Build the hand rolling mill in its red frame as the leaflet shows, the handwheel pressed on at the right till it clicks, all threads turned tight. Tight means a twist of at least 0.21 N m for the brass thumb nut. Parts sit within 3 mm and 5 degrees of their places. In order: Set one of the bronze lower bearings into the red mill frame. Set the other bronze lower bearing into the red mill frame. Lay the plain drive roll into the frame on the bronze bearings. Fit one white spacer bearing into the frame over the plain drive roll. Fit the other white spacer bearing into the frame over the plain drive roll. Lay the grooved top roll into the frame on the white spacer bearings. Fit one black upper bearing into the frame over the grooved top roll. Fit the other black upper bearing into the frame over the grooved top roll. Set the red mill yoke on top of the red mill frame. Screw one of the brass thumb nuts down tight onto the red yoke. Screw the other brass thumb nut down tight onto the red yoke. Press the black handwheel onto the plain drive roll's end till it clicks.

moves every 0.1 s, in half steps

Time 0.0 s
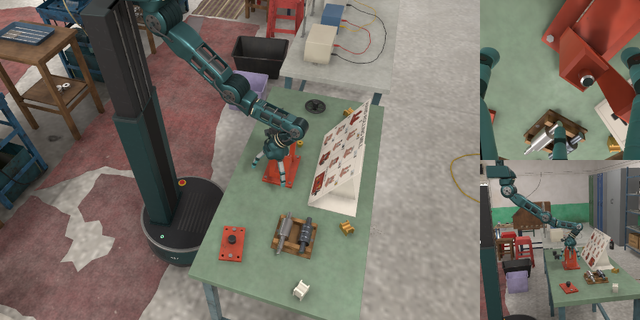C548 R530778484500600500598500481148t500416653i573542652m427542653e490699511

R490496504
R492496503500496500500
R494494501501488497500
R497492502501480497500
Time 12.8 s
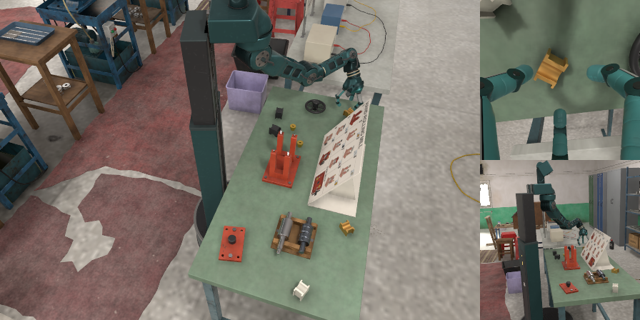C548 R631793599500600500448500585072t500455653i539522652m462522652e567732577

R500518500e500532500
hold
hold
R499500498
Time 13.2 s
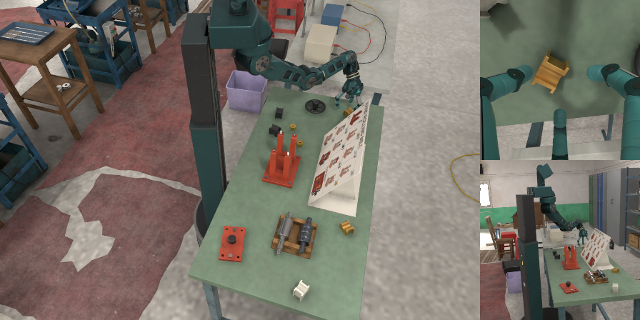C548 R631795599500600500448500585072t500455653i539522652m462522652e567736577

hold
hold
R500514500
R500532500
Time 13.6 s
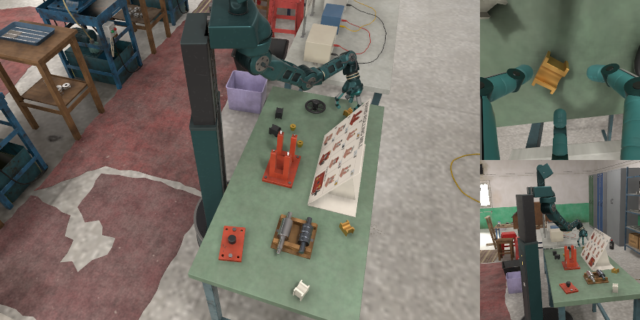C548 R631796599500600500448500585072t500455653i539522652m462522652e567736577

R498542501500498500500
R498542501
R498530501
R501514502500500500500
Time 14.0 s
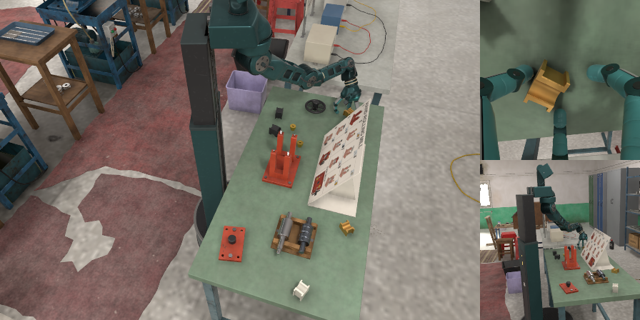C548 R631804599500600500447500585072t500455653i539522652m462522652e567735577

hold
Rt500501500
Rt500505500i496498500m504498500
hold
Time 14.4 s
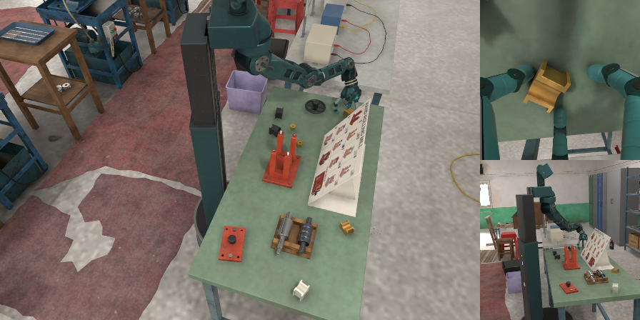C548 R631804599500600500447500585071t500456653i539522652m462522652e568734578

Rt500505500
R499502498t500501500i496498500m504498500
Ri496498500m504498500
Ri496498500m504498500
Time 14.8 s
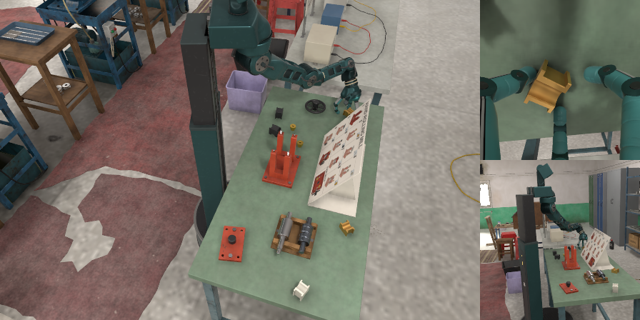C548 R631804599500600500447500585064t500459653i536521652m466520652e568734578

Ri496498500m504498500
Ri496498500m504498500
Ri496498500m504498500
Ri496498500m504498500
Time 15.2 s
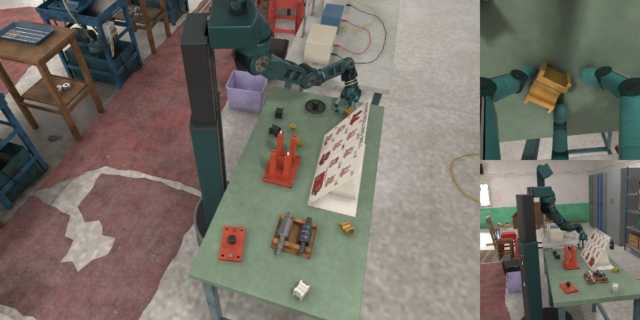C548 R631804599500600500447500585057t500459653i531518652m471517652e568734578

Ri496498500m504498500
Ri496498500m504498500
Ri496498500m504498500
Ri496498500m504498500
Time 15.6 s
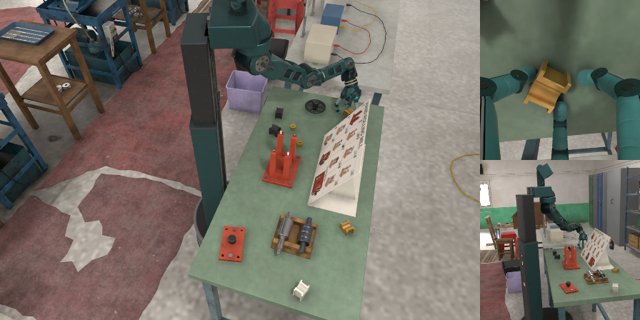C548 R631804599500600500447500585051t500459653i527516652m475515652e568734578

Ri496498500m504498500
Ri496498500m504498500
Ri496498500m504498500
Ri496498500m504498500
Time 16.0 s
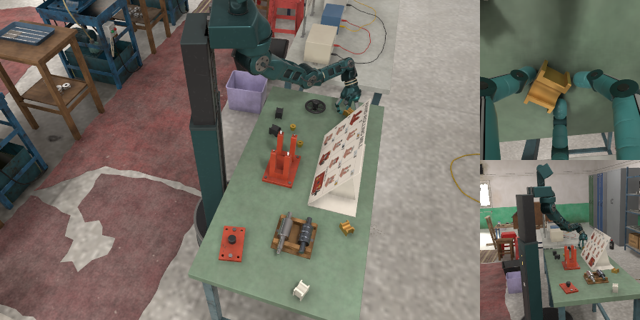C548 R631804599500600500447500585045t500459653i523513652m479512652e568734578

Ri496498500m504498500
Ri496498500m504498500
Rm504498500
Ri497498500m504498500
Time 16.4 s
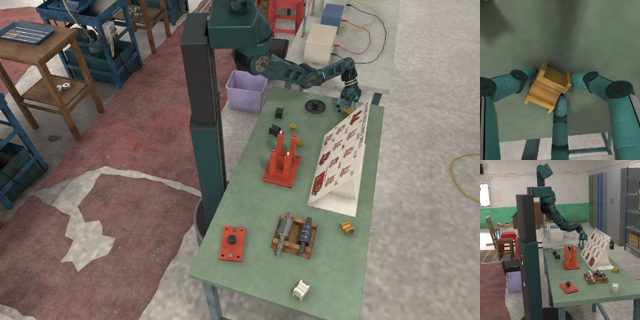C548 R631804599500600500447500585039t500459653i520511652m483510652e568734578

Ri497498501
Ri497498501m504498501
Ri496498500m504498500
Ri495497500m504498500
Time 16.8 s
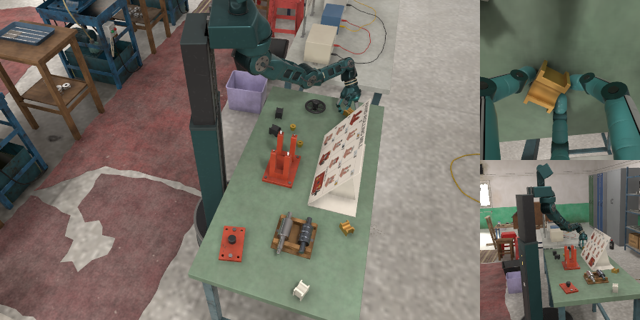C548 R631804599500600500447500585033t500459653i516509653m487508653e568734578

Ri495497500m505497500
Ri496497500m501500500
Ri495497500
Ri495497500
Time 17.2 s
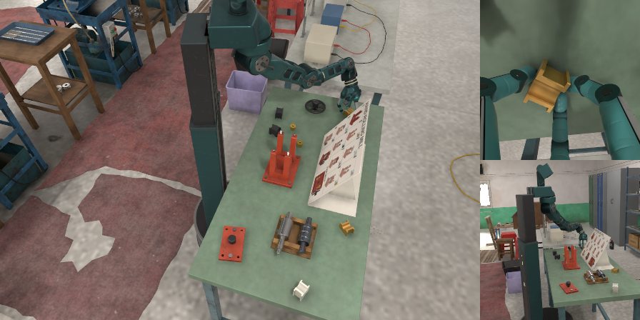C548 R631804599500600500447500585028t500459653i511506653m488507653e568734578

Ri495497500
Ri494497500
Rt500502499i497498498m502499499
Rt500506499i494496496m506497497
Rt500510498i490494493m510494495
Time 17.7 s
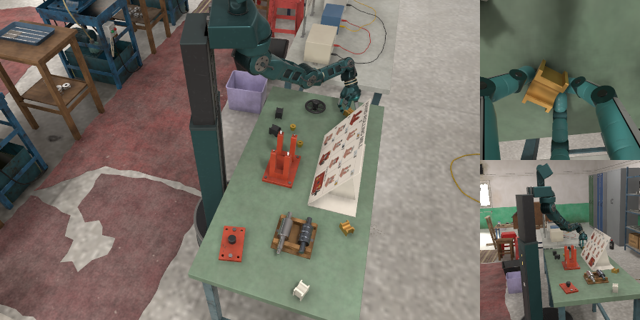C548 R630804599500600500447500585025t500458653i508505653m490506652e568734578

Rt500511498i488493493m510494494
Rm507496496
Ri490494494
hold
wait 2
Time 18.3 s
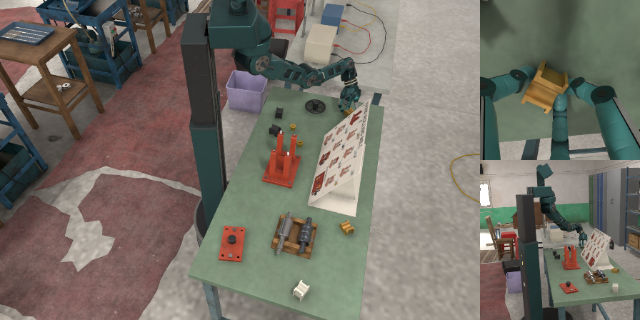C548 R631804599500600500447500585021t500459653i507504652m493504650e568734578

R500492500e503490501
R500478500e503474501
R502462499e503460501
R502448499i491493494m505497497e500456500
